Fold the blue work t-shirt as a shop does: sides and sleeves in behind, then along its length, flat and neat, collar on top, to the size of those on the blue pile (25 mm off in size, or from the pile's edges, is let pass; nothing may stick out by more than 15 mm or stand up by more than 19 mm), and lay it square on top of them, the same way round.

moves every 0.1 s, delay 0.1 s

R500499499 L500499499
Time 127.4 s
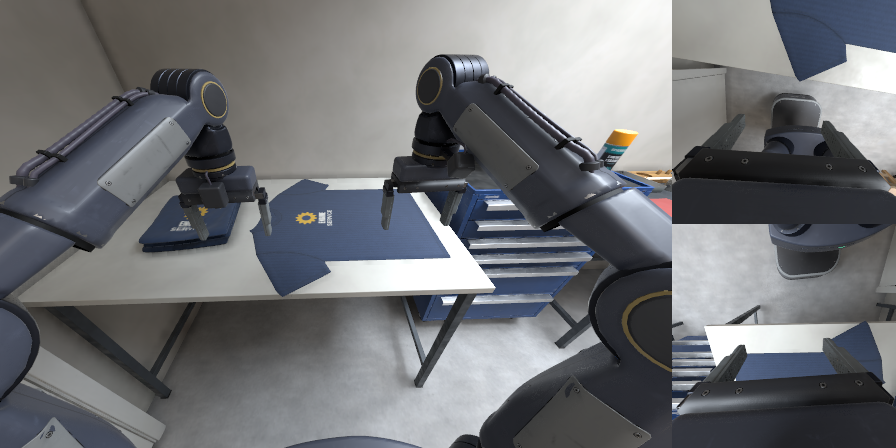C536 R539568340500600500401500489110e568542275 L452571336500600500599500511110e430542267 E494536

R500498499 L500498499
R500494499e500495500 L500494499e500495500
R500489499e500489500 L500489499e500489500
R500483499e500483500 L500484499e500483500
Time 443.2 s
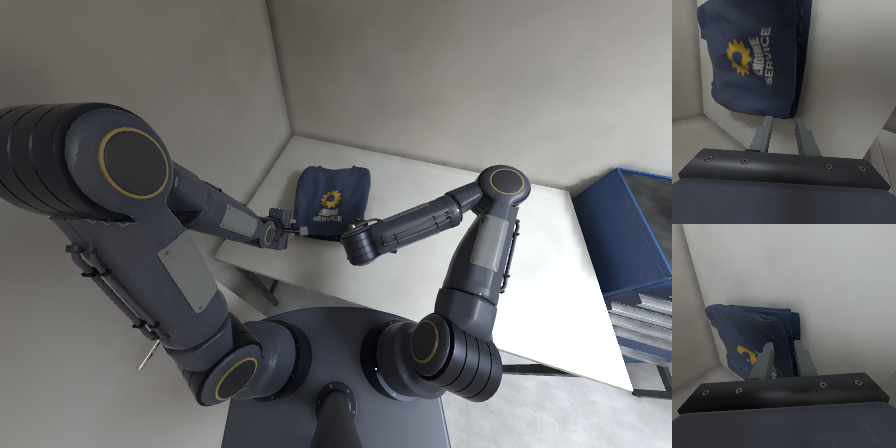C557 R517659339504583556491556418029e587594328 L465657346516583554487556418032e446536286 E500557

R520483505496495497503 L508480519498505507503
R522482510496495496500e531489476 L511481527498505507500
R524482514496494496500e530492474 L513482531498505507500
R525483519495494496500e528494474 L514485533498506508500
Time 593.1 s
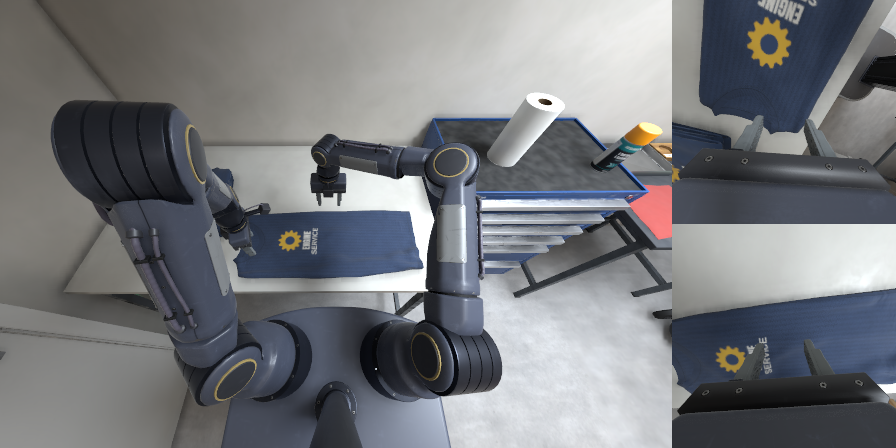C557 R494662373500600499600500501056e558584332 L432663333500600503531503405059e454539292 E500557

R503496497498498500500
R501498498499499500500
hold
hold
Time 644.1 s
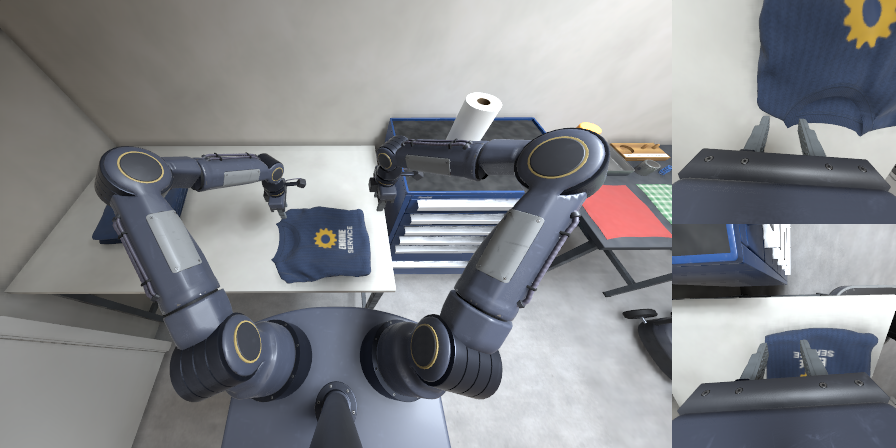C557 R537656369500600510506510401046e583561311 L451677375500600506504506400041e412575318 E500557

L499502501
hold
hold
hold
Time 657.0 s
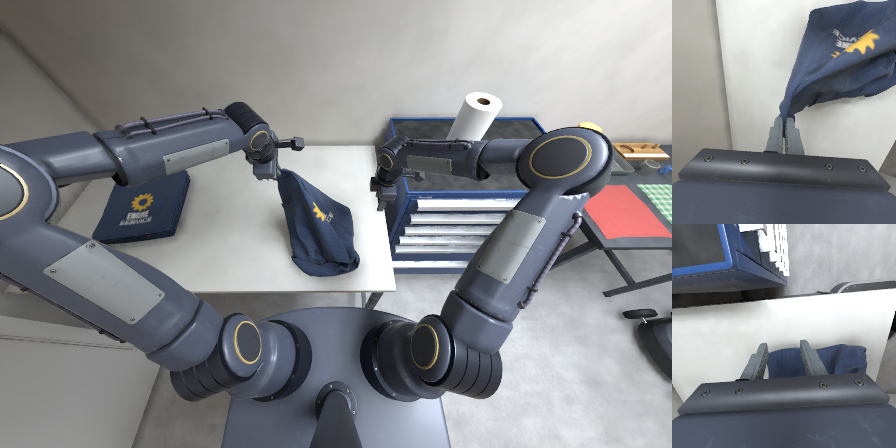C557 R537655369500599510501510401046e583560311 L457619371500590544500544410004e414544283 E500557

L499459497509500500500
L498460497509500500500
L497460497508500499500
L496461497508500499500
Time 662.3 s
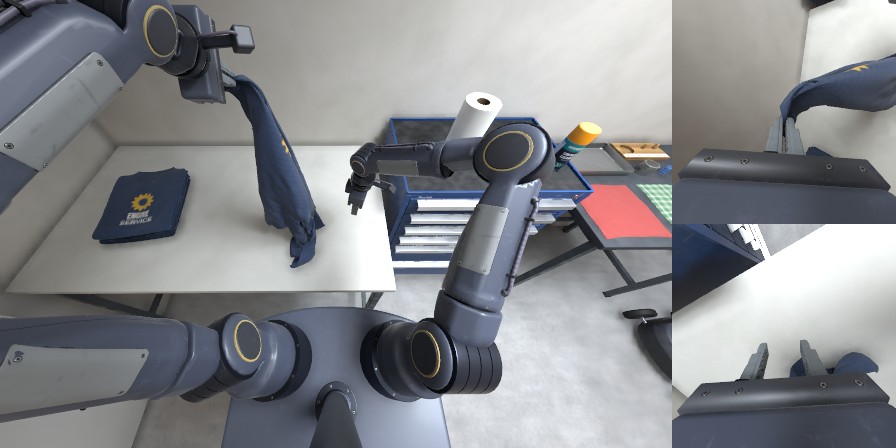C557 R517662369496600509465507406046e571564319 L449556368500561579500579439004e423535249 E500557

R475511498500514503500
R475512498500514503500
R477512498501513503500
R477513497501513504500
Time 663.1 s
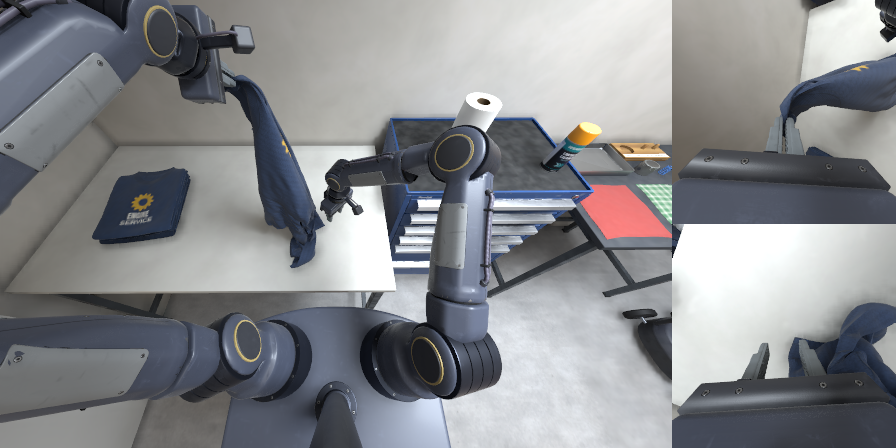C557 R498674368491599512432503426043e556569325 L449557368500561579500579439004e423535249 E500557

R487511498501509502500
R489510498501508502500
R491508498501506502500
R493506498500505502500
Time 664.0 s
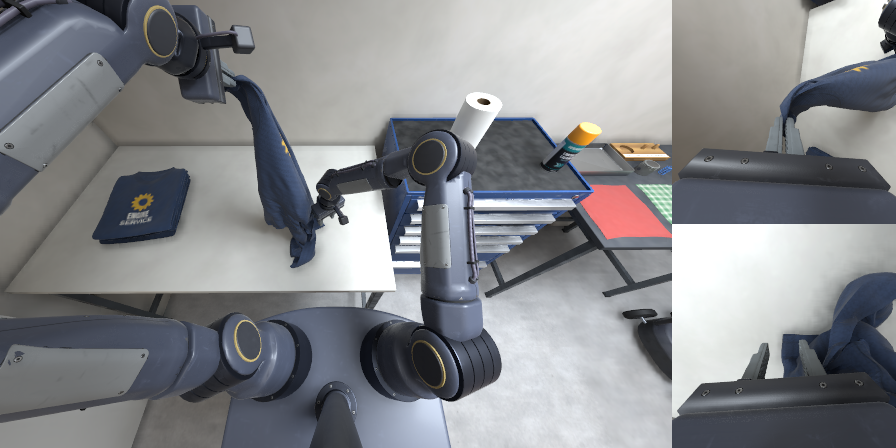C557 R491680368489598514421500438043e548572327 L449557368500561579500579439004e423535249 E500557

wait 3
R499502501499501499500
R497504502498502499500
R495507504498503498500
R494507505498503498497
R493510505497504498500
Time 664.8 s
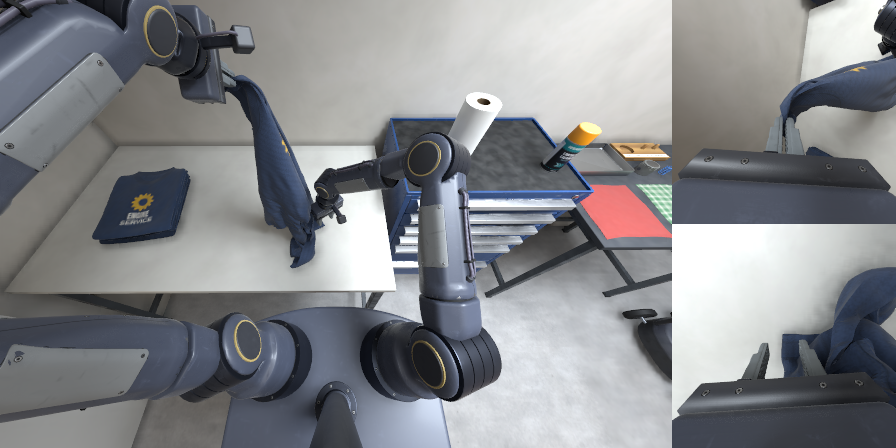C557 R489681369491599512420500440043e546574328 L449557368500561579500579439004e423535249 E500557

R493511505496504498500
R493512504496504497500
R493512502496504497500
R494513501
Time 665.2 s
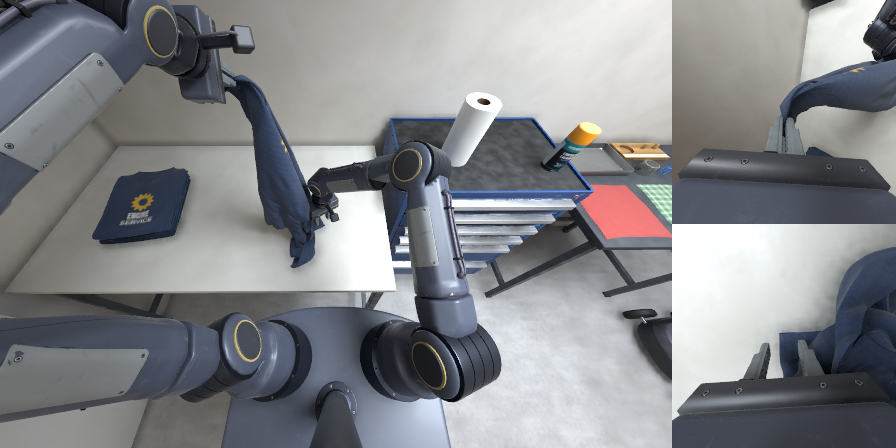C557 R486686371495600507417500445040e540581331 L449557368500561579500579439004e423535249 E500557

R495513500
R494509499
R493505498e496508502
R494503497
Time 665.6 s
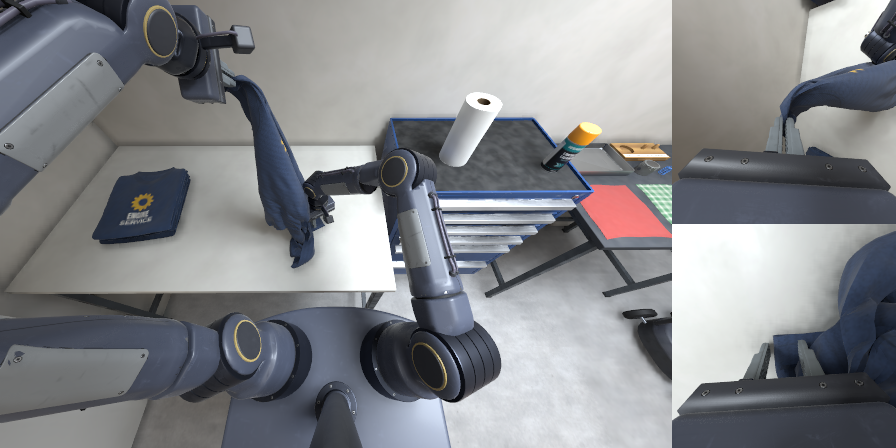C557 R484691371497600505416500446040e536586332 L449557368500561579500579439004e423535249 E500557

R497502497
R499502498
R500503499
R501504499
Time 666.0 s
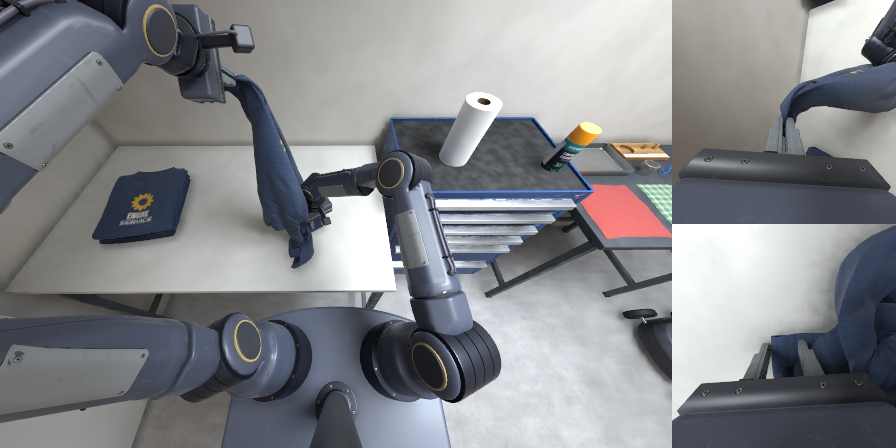C557 R482693371497600505416500446040e535587333 L449556368500561579500579439004e423535249 E500557

R501504499
hold
hold
hold
hold
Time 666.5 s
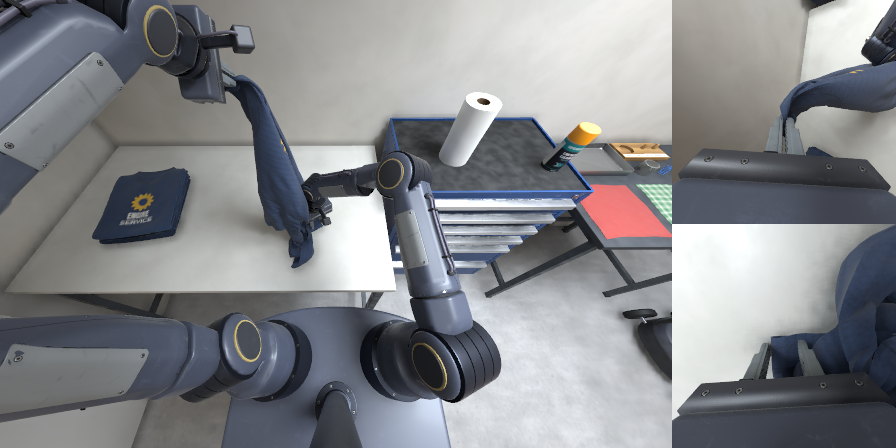C557 R481693371496600504416499446039e535588333 L449557368500561579500579439004e423535249 E500557

hold
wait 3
R501503499500501499497
R501502499500501499490
hold
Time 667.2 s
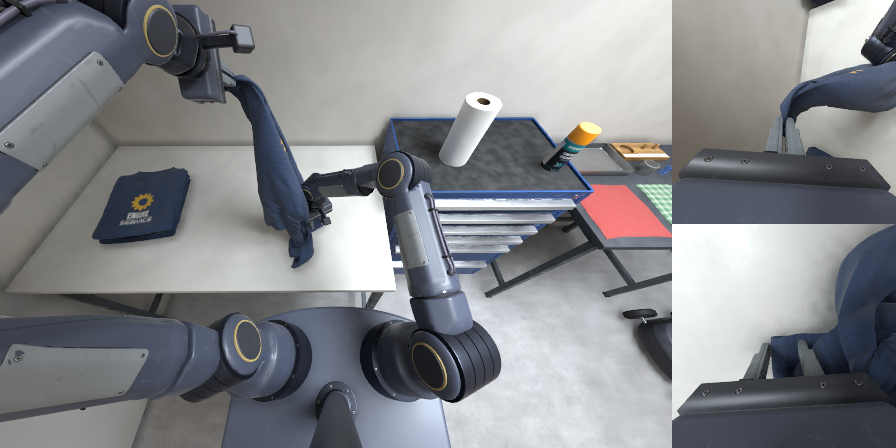C557 R482693371497600504415499447040e535588333 L449556368500561579500579439004e423535249 E500557

hold
hold
R501502499501500500494
hold
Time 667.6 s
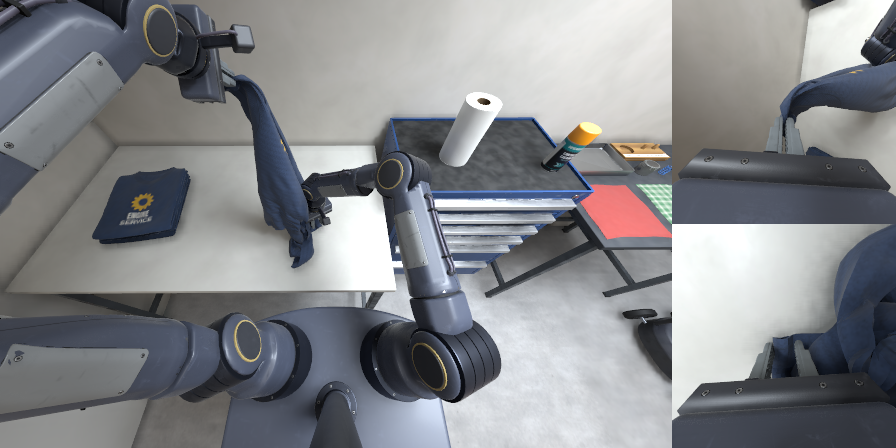C557 R481693371497600504415499447024e535588333 L449556368500561579500579439004e423535249 E500557

hold
hold
R502503499500499499494
hold
hold
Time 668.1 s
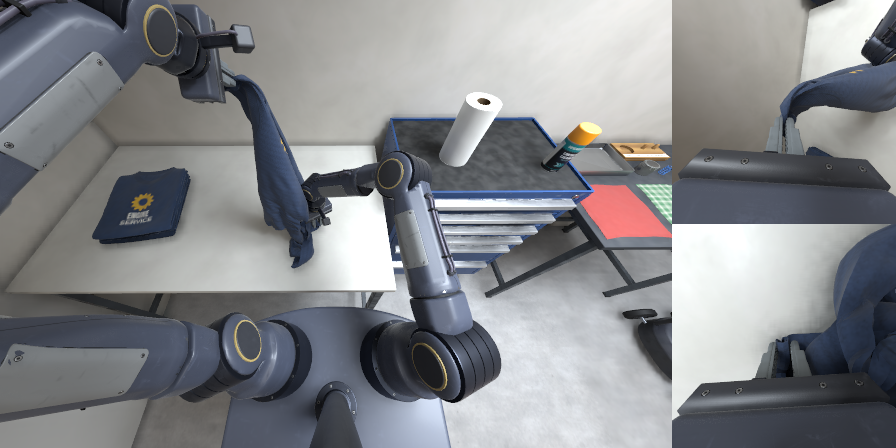C557 R481693371497600504415499447018e535588333 L449556368500561579500579439004e423535249 E500557

hold
R502502499500500500492
hold
hold
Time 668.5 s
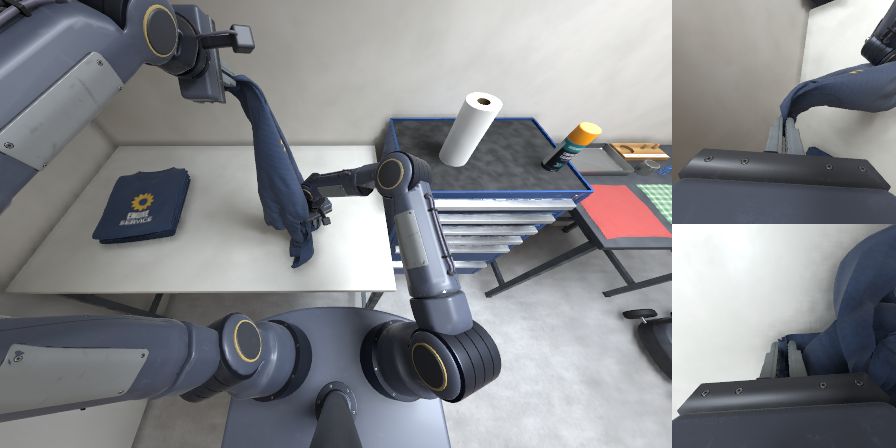C557 R481693371496600504415499447011e535588333 L449556368500561579500579439004e423535249 E500557

hold
R502503499501500499494
R502503499501500499494
hold
hold
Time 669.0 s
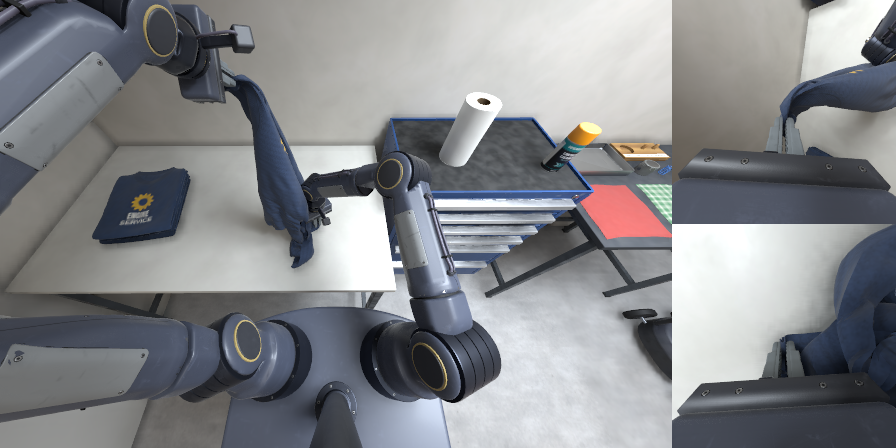C557 R481693371497600505415500447007e535587333 L449556368500561579500579439004e423535249 E500557

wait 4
R503500499 L501499499500500500500
R503496498500499499500
R504493498500498499500 L501499498
R503490498501498499500 L500499497500500500500
R504488497501498499500
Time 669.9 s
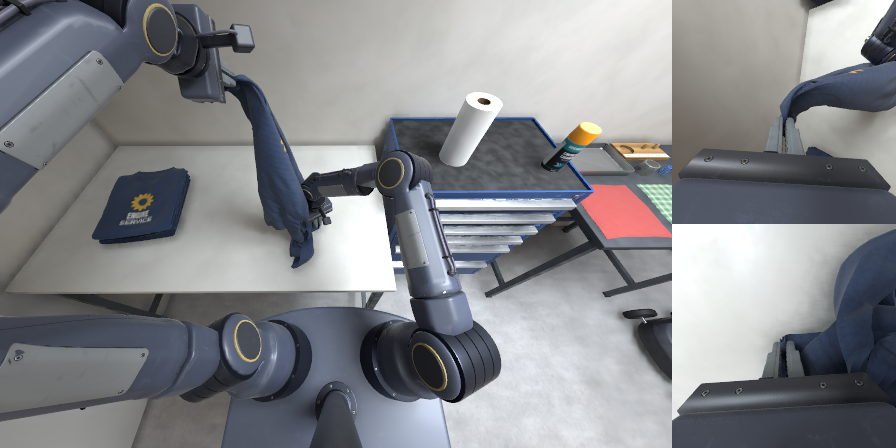C557 R482692370498600504416500445007e536586332 L449557368500562579500579438004e423535249 E500557

R504487497501497498500 L500499497
R504486497500497498500 L499499497
R505485497500497498500 L499499497500500500500
R506484496500497499500 L499499497499500500500
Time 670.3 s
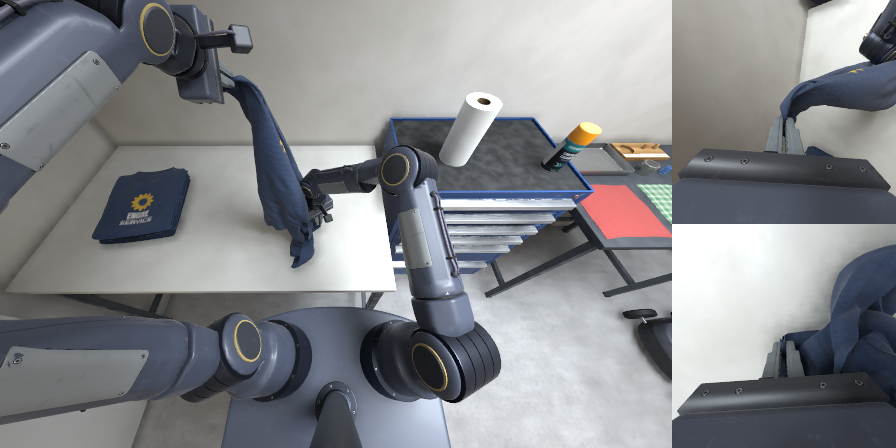C557 R483687370500600505418503443007e536582331 L448557368500562579500579438004e424535248 E500557

R507482496501496498500 L499499497
R509480496501495498500 L498499496
R509479495501495498500 L498499496499500500500
R511477495502494498500 L497498495
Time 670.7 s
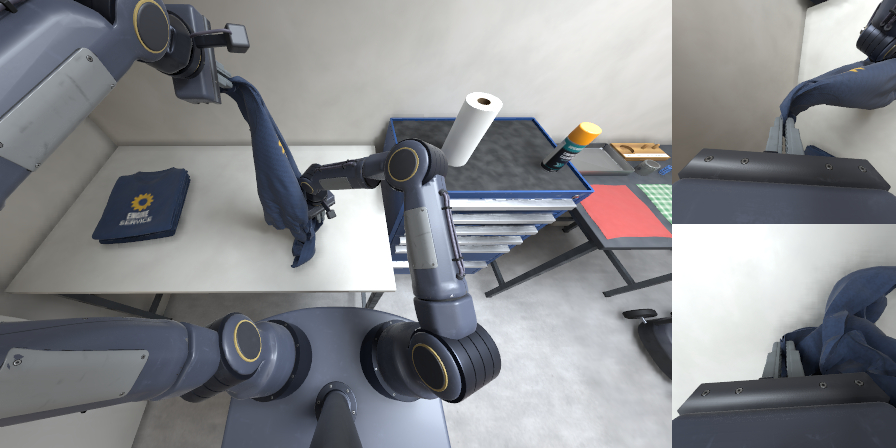C557 R486680368502600506422505438007e539577329 L447557367500563578500578437004e424535247 E500557

R513476494502493498500 L496498495498500500500
R515474494502492498500 L495499493
R517473494502492497500 L495499493498500500500
R519471493503491497500e519480488 L494498492498500500500
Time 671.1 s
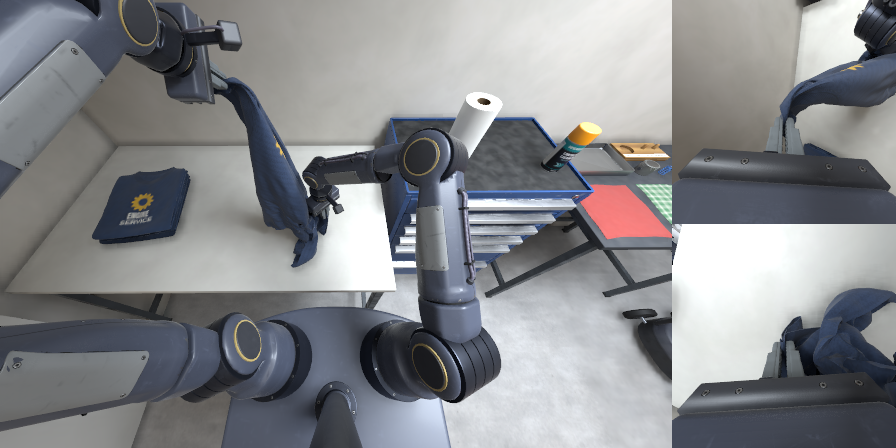C557 R491670367504600509428509431007e544569325 L445556365500565576500576435004e424535246 E500557

R520471493503491497500 L493498492498500500500
R523469492503491497500 L493499491498500500500
R525468491503491497500 L492499490498500500500
R525467491502491497500 L491498490498500500500e507499493
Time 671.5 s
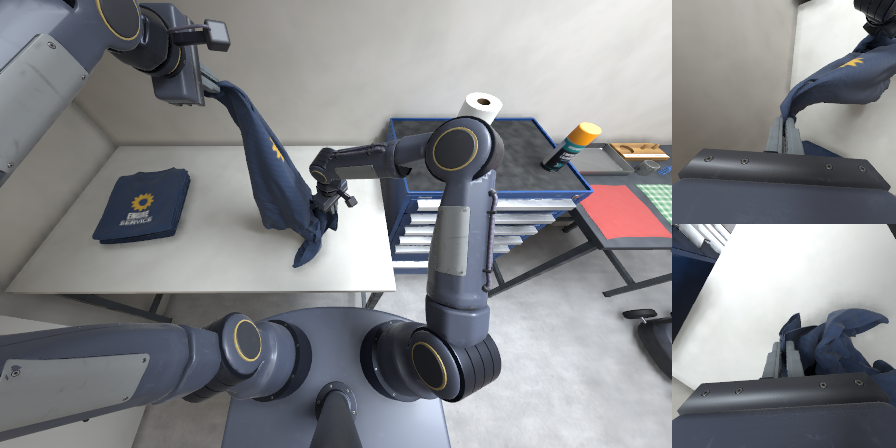C557 R499658364507599514438515423007e552560319 L442557362500567574500574433004e425535244 E500557

R526466491502491497500 L491498490498500500500
R528466491503491497500 L491499490498500500500
R528465490503490497500 L491498489498500499500
R529464490503490497500 L490499488498500500500
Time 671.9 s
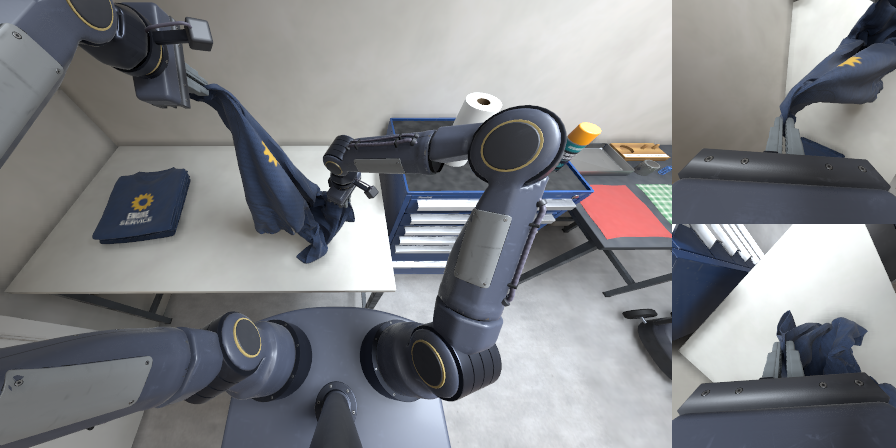C557 R510644361508598519449520416007e561551308 L438556359500570572500572430004e428534241 E500557

R528464490503490497500 L491499489498500500500
R528463490503490497500 L491499489497500500500
R527464490502491497500 L492499489497500500500
R526464490503492498500 L492499490498500500500
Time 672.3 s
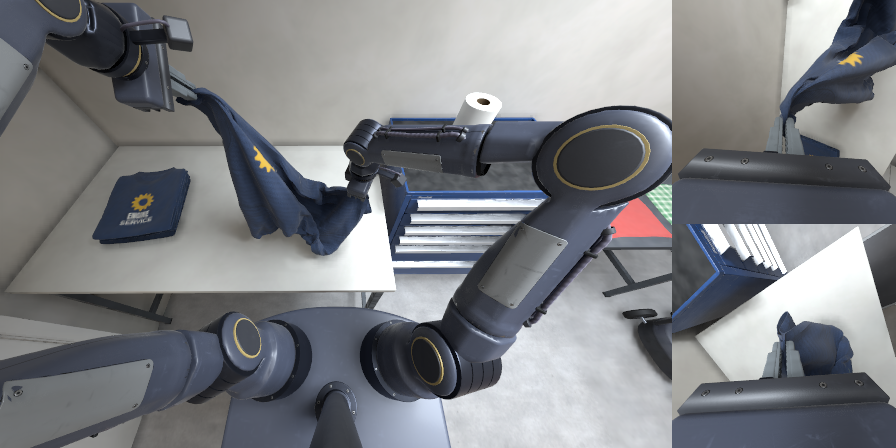C557 R521629357509597525463526411007e571543295 L434556355500572569500569428004e429534239 E500557

R526464489504494498500 L492499490498500500500
R526464489505495499500 L492499489498500500500
R526464489505495499500 L492499490497500500500
R526464489505495499500 L492499490
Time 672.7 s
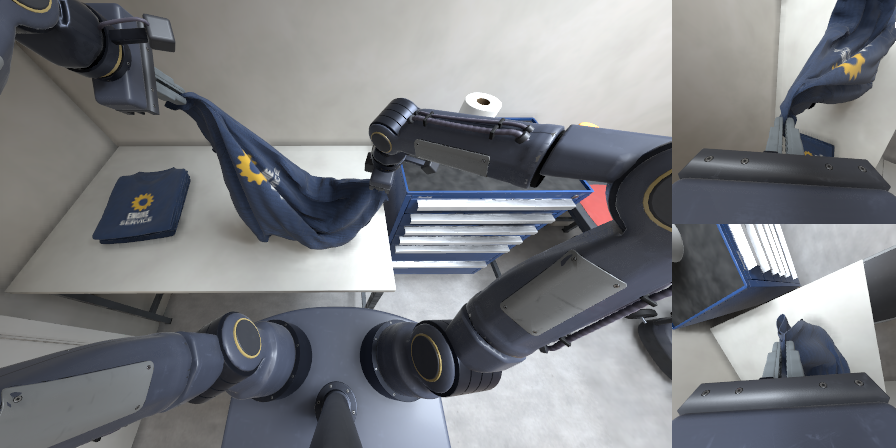C557 R532615353509595531472532409007e577538279 L430556351500574567500567426004e430535236 E500557

R525465490505495499500 L493499490498500500500
R525466490505495499500 L493500489498499500500
R525466489504495499500 L493499490498499500500
R525466489504495499500 L493499490497500500500
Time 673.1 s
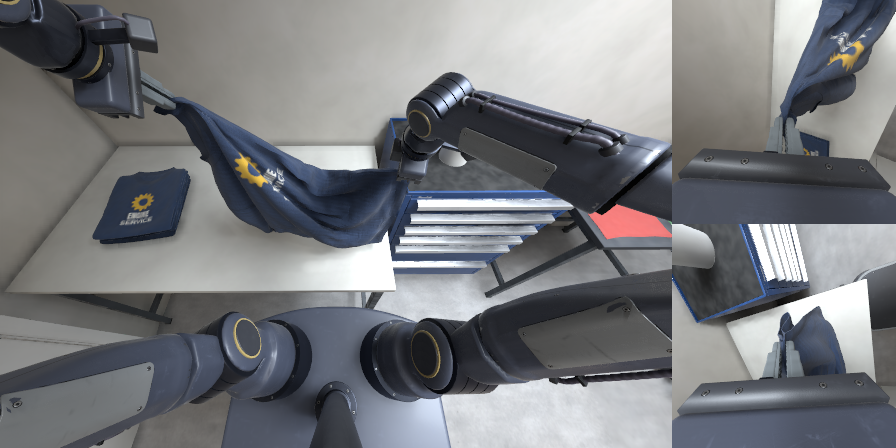C557 R543600349507592538479539410007e580536261 L427556347500577564500564423004e431535235 E500557

R524467490504495499500 L493500491
R523469490504495499500 L494500491498500500500
R522469490504496499500 L494500491498500500500
R521471490504496499500 L495499491498500500500
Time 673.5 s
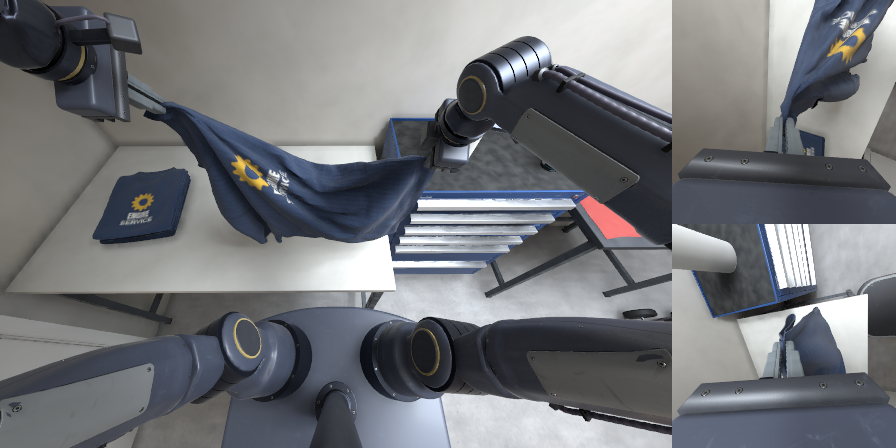C557 R553586345505590544486544411006e579535247 L424556344500579561500561421004e431535234 E500557

R521472491504496499500 L495499492498500500500
R520473491504496499500 L495499492
R519474492504497499500 L495500493499500500500
R518476492503497499500 L495500493498500500500
